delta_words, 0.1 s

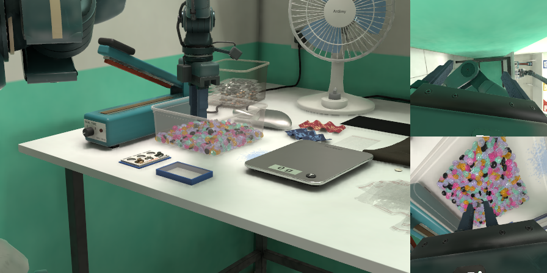R -15 316 1271, 0 100 0, 46 0 -89, 23. L -748 613 655, 27 18 94, 41 -91 6, 110. Base. Camera 1125, 0 28 96, 100 0 0

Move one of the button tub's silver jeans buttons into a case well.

R left 3 up 1 away 4 cw 25
